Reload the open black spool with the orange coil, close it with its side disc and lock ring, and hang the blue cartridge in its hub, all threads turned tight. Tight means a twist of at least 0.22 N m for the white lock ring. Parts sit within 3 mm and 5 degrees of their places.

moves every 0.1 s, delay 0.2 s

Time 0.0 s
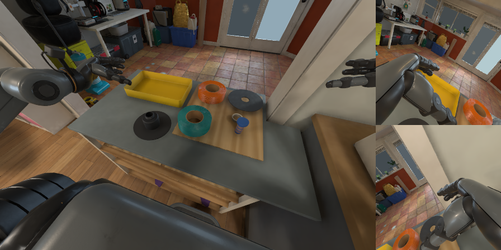C551 R595540323447544573580497560096t517487622i529606624m506607625r482607621e619581210 L442556356578544544545509411096t517513622i529394623m506393625r482393621e378567238

hold
R500498500 L500498500
R500492500e500492500 L500492500e500492500
R500484500e500484499 L500484500e500484500
R500478500e500478500 L500478500e500479500
R500474499e501475502 L500474499e500477501
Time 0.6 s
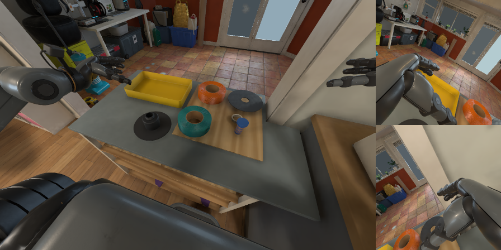C551 R595540323447544573580497560096t517487622i529606624m506607625r482607621e619582210 L442556356578544544545509411096t517513622i529394623m506393625r482393621e378568238

R500474500e501476501 L500474500e499477501
R500476500e501477501 L500476500e500477501
R500478500e501478500 L500478500e500478500
R500479500e500479500 L500480500e500480500
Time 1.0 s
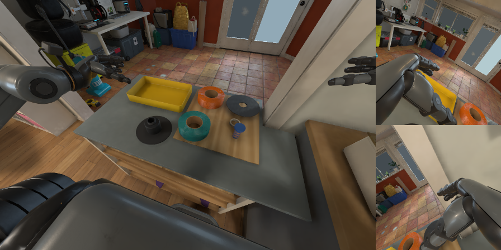C551 R595539323448544573580497560096t517487622i529606624m506607625r482607621e620581211 L442555356578544544545509411096t517513622i529394623m506393625r482393621e378568239

R500480500e500480500 L500480500e500480500
R500481500e499481500 L500480500e500480500
R500480500e499480499 L500480500e500479500
R500482500e498481498 L500483500e501479498
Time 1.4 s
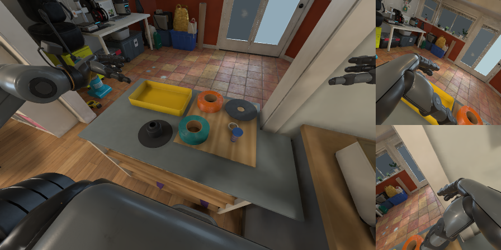C551 R595538324448544573580497560096t517487622i529606624m506607625r482607621e620581211 L442555356578544544545509411096t517513622i529394623m506393625r482393621e378568239

R500488500e498487497 L500489500e501483498
L500495500
R500500500
hold
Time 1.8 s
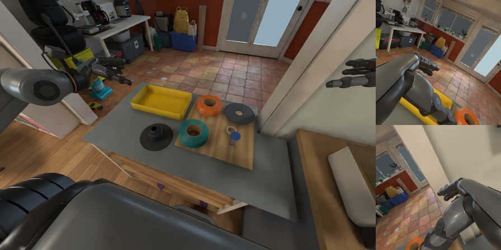C551 R595540324447544573580497560096t517487622i529606624m506607625r482607621e619581210 L442557356578544544545509411096t517513622i529394623m506393625r482393621e378567238

hold
hold
hold
Lm500509501r500504501
Lm500534493r502523500
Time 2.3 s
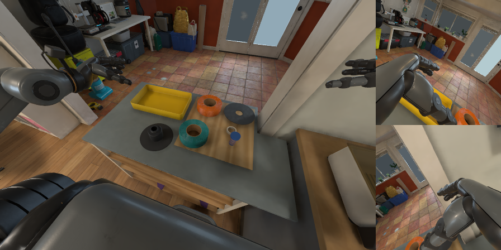C551 R595540323447544573580497560096t517487622i529606624m506607625r482607621e619581210 L442556356578544544545509411096t517513622i529394623m506393625r482393621e378567238

Lm500556472r505557482
Li500501500m500552457r505561457
Lm500530461r503542450
hold
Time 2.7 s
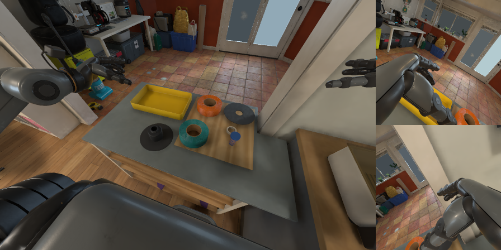C551 R595540323447544573580497560096t517487622i529606624m506607625r482607621e619581210 L442556356578544544545509411080t517513622i529394624m506438610r486434615e378567238

Lm500503491
Lm500500495r500500494
Lm500500496r500499496
Rm500491501r500497501
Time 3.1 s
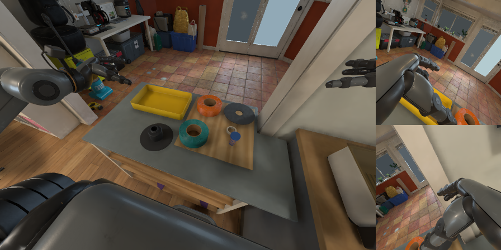C551 R595540324447544573580497560096t517487622i529606624m506607625r482607621e619581210 L442556356578544544545509411070t517513622i529395624m506457578r487461571e378567238

Rm500466493r502477499 Lm500500499
Rm500444472r505443481 Lr500500499
Ri500499500m500448457r505439456
Rm500470461r503459450
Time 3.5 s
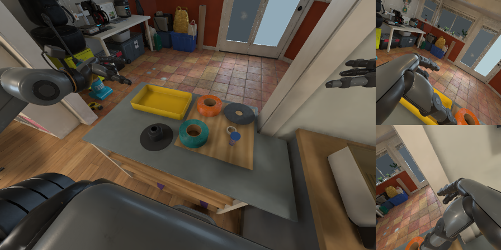C551 R595540323447544573580497560092t517487622i529606624m506585623r483593622e619581210 L442556356578544544545509411071t517513622i529395624m506456575r487460567e378567238

hold
Rm500497491
Rm500500495r500500494
R499500500499500501500t500501501i500499501m500500496r500500496 L501501500499500499500t500498501i500501501
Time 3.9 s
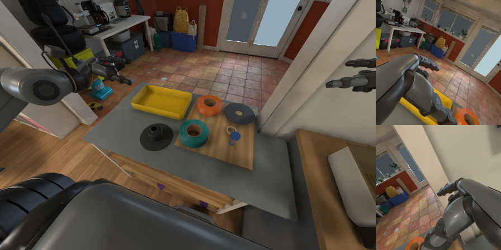C551 R595540323448544573580497560071t517487622i529605624m506544580r487540571e619581210 L442556356578544544545509411071t517513622i529395624m506456575r487460567e378567238

R494501499498498505500 L502502501497500495500
R487504499495496512500t500502501i500498501 L503505504495501489500i500502501
R477508498490494522500 L506510508490502480500
R467509497486491531500 L509515512485502471500
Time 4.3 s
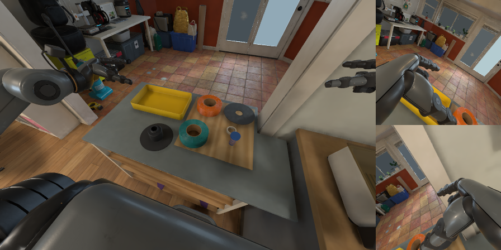C551 R593541323444543571579503561070t517488622i529604624m506544575r487540567e619581211 L443557357580541543545504411068t517511622i529396624m506456575r487460567e378567239

R459508496483488538500 L513519515481501464500
R457506495480487542500t500501500i500499500 L515521516478501461500t500499500i500501500
R458501493477486543500 L516522516477500459500
R461496493476486542500 L517522515477499459500
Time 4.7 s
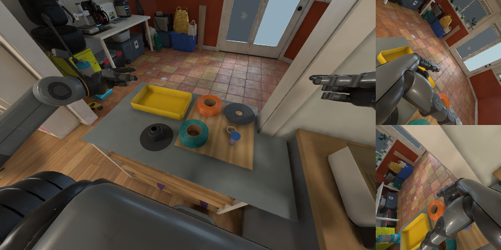C551 R577543321419523554557551565068t517489623i529603625m506544575r487540567e619583216 L448563362593510534536464414067t517511623i529397625m506456575r487460567e379573244

R465491494476486541500 L519522514476498460500
R469488496475486539500 L519521513475497462500e509518514
R474485498474486538500 L519520513474497464500
R480484501474487536500t500501501 L520519512474496466500
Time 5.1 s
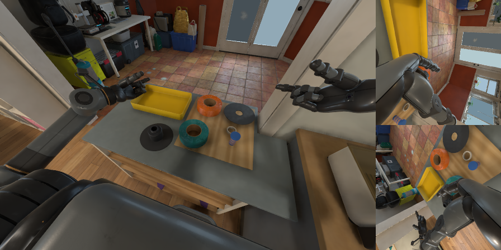C551 R561540317408483535500590544067t517490622i529602625m506544575r487540567e616588226 L456571368586467540501424435066t517510623i529398625m506456575r487460567e383585251

R485484504474487533500 L520517512474496469500
R489485507475487530500i500499501 L518516511475496472500t500499501i500501501
R492486511475488528500e483511522 L517515511475495474500
R494488514475489526500e483511520 L517514510475495476500
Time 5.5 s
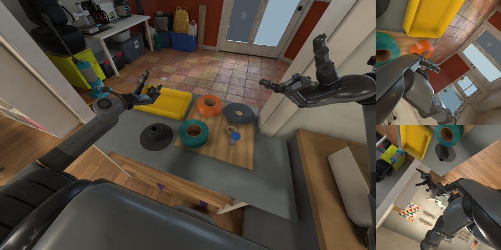C551 R553532318419451531449586502065t517491623i529602624m506544575r487540567e611593237 L463578375561449561462414466066t517510623i529398624m506456575r487460567e386590257

R496489518474489524500 L517512510476495477500
R497491521473489524500 L517512510476495478500
R498493525472489524500t500501500 L517512511475494479500
R498497529471489523500 L518512512474494480500
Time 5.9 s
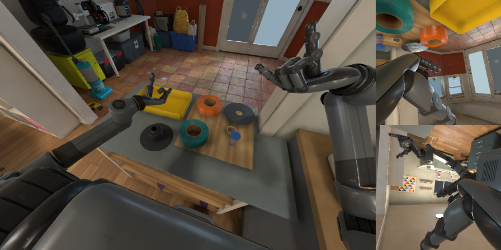C551 R551526325435437541424554462065t517491623i529601625m506544575r487540567e604597246 L470584380537457582433426491064t517509623i529399625m506456575r487460567e386588265

R497500534469489522500 L518511513473493480500
R497503537467489522500 L518512513472492481500
R496506540466489522500 L517512514473492482500
R495510542465489521500 L517512514474491482500
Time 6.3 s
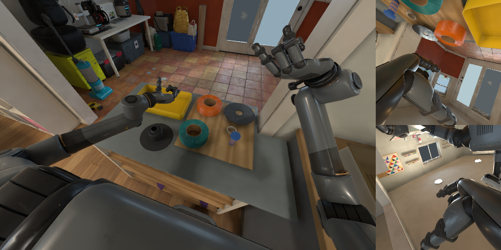C551 R551525339447440560423503436064t517492623i529601625m506544575r487540567e598599253 L477591386518484597414450508064t517509623i529399625m506456575r487460567e385580278

R494515543465489520500 L517512514474490483500
R493519544465490519500 L517511514475490485500
R491523544465492518500 L516511515476490485500e516495526
R490526543464493517500 L516512515477489485500e518502523
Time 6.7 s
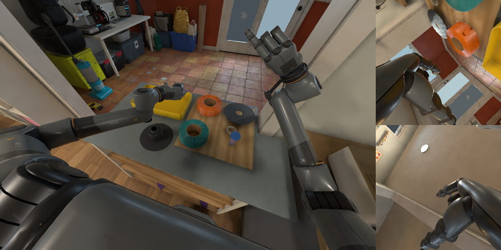C551 R549531359450461578443447437064t517492623i529601625m506544575r487540567e592600260 L484597393504519598403478508064t517509623i529399625m506456575r487460567e389572292

R489531543464493517500 L517512514477487486500e520504523
R489535543463494516500 L516512515477486486500e522506522
R488540542463496515500 L516513516478486486500
R488543539463497515500 L515514516479485486500
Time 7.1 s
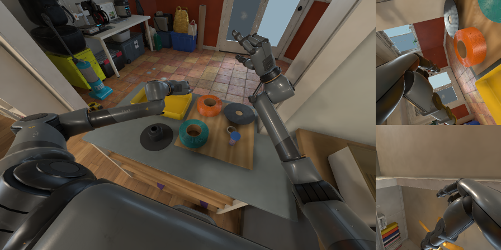C551 R544544378446492584468410471064t517492623i529601625m506544575r487540567e587599265 L490604399494551586400500493064t517509623i529399625m506456575r487460567e397572303

R489547535463499514500 L515513516479484486500
R491549532463501513500 L514513516480483486500
R493551528463504512500 L514513516481483487500
R495553525464506511500 L514515516482482487500
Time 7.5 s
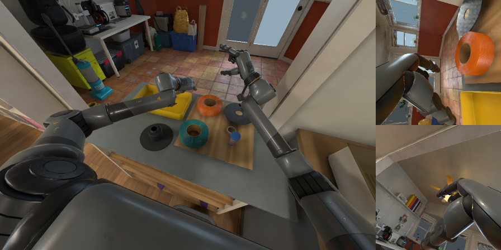C551 R538564394440525576490403524064t517492623i529601625m506544575r487540567e585596269 L497611405491577563407515468064t517509623i529399625m506456575r487460567e407577311

R499556521465508509500 L513515516482481486500
R502557517465510508500 L513516516482480486500
R506557512465513507500 L512516516483480486500
R511556508467515505500 L512517516483480486500
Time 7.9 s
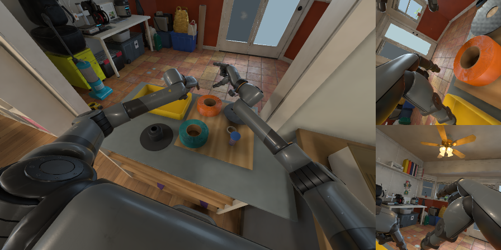C551 R536588405439551560509429570064t517492623i529601625m506544575r487540567e586591274 L503618411494593537423520439064t517509623i529399625m506456575r487460567e420582316

R515553504469517503500e502481511 L511516515484480486500
R519549500472519502500e499485510 L511516514485480486500
R522544496474520500500 L509516514485481487500
R523538493477520498500 L508514513486482488500
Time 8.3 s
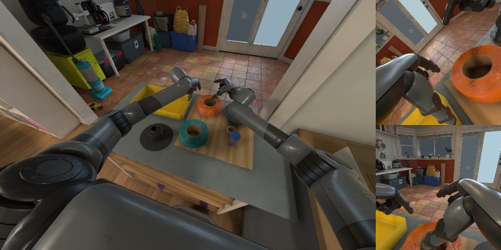C551 R541613407445571544533470590064t517492623i529601625m506544575r487540567e587583278 L508626417507599512450514415064t517509623i529399625m506456575r487460567e434585320

R521532492481518498500 L507512511488484489500
R518526493484515498500 L506511508491487492500
R512517495489510498500 L505507506494491495500
R507509497494506498500 L503504504497495497500
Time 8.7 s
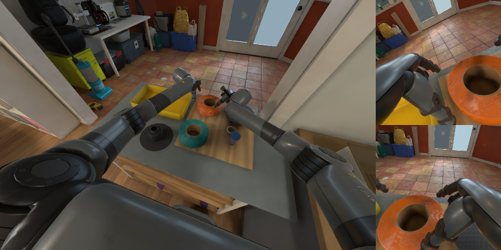C551 R551630404456584533557498582064t517492623i529601625m506544575r487540567e584581281 L512631421524597496475502403064t517509623i529399625m506456575r487460567e447585322

R504504499 L500501501499498498500
R501500500499501499500 L500500499
hold
hold
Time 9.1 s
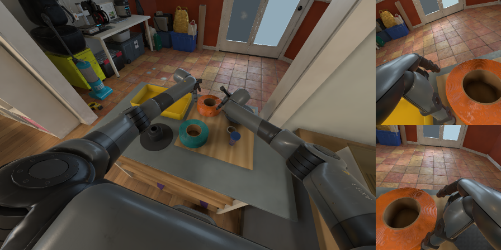C551 R554633403460587529564504577064t517492623i529601625m506544575r487540567e581580283 L514633422529596493481498402064t517509623i529399625m506456575r487460567e451584322

R500504500 L501503500
R500508500 L501508500
R500515500 L501514500
R499519501 L501520500
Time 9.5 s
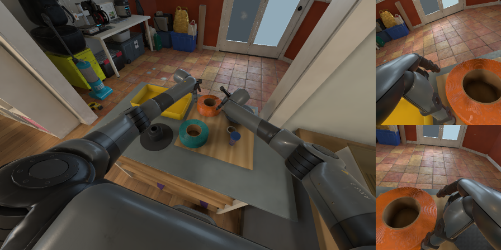C551 R554634403461587529564504577064t517492623i529601625m506544575r487540567e581580283 L514634423528596493481499402064t517509623i529399625m506456575r487460567e452584322

R499521502 L502522500
R498519502 L504519500
R497513502 L504513499
R496507502i500499500 L506507497
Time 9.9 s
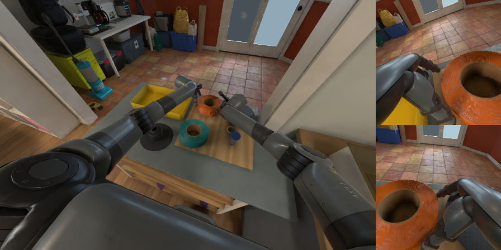C551 R554643404460587528564504577064t517492623i529601625m506544575r487540567e576583283 L514642423528596493481498402064t517509623i529399625m506456575r487460567e455585322

R493502502 L506503497
R491501503 L508501496t500499500
R489501504i500497501 L509500497
R488500505 L510500496t503498501i500501500
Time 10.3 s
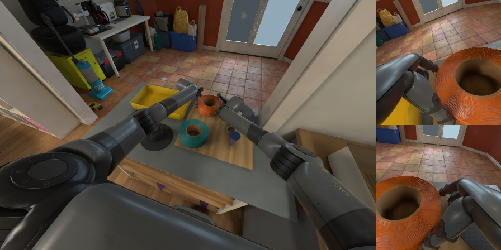C551 R553645405461587529564504577065t516491623i529603624m506544575r487540567e572584285 L516645422528596493481499402065t515509623i529399625m506456575r487460567e458585321

R488500504i499495501 L510500496i500502500
R488500503i499493502 L510500496t505498501i500504501
Rt504503501i499492502 L510499497i499505501
R488499502t505504501i499491502 Lt506497501i499507502
